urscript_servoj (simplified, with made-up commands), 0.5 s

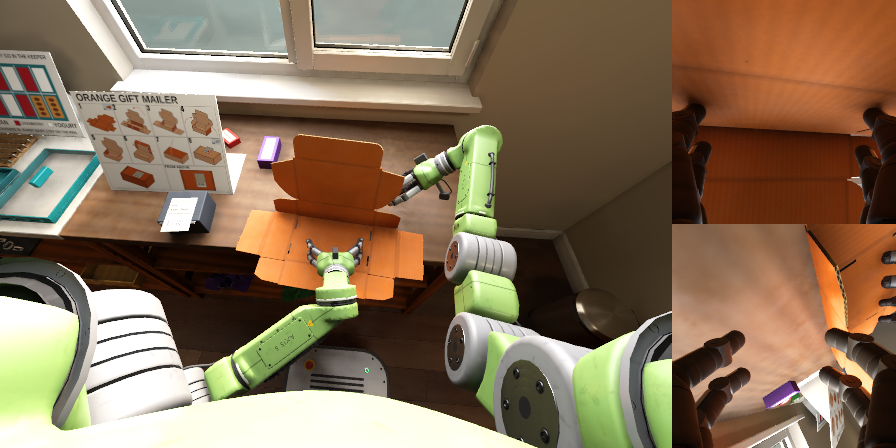R joints 11 22 41 36 95 -136 -95, 593 -129 83, -5 68 -73, -81 39 43, 65, tips 18 -39 147, 18 42 147, -18 39 146, -18 -39 147. L joints -51 -51 59 89 -20 -83 -4, 422 33 28, 77 8 -63, -10 99 0, 126, tips 19 73 146, 18 -73 147, -18 -74 147, -18 74 147. Torso joints 728. Base. Head 4 59. Camera 99 5 699, 51 4 -86, 8 -100 0
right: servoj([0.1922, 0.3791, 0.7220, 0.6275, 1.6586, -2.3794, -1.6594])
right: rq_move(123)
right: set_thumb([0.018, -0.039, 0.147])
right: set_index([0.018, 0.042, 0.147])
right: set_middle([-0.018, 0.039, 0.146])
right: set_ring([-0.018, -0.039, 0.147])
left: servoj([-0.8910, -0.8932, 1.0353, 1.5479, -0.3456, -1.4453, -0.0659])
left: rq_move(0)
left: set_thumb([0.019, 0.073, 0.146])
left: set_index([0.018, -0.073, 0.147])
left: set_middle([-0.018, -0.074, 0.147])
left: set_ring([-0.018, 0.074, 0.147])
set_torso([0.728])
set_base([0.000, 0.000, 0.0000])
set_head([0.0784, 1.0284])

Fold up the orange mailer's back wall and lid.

right: servoj([0.2702, 0.2205, 0.9024, 0.7792, 1.6858, -2.5941, -1.7953])
right: rq_move(126)
right: set_thumb([0.018, -0.040, 0.147])
right: set_index([0.018, 0.041, 0.146])
right: set_middle([-0.018, 0.040, 0.146])
right: set_ring([-0.018, -0.040, 0.147])
left: servoj([-0.8791, -0.9216, 1.0830, 1.5720, -0.2484, -1.5217, -0.0897])
left: set_thumb([0.024, 0.072, 0.147])
left: set_index([0.018, -0.070, 0.149])
set_base([0.000, 0.000, -0.0001])
set_head([0.0775, 1.0259])
